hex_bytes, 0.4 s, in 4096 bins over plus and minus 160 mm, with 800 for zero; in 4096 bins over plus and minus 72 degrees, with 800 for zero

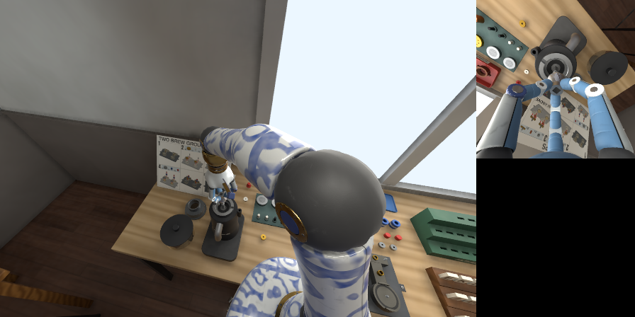R -59 543 351, 1 100 0, -100 1 6, 16, tips 0 -14 146, 15 9 146, -15 8 146. Base. Camera 845, 0 71 70, 100 0 0

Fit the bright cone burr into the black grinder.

8017F8851800800800FCC800800800800800800800800800800800800
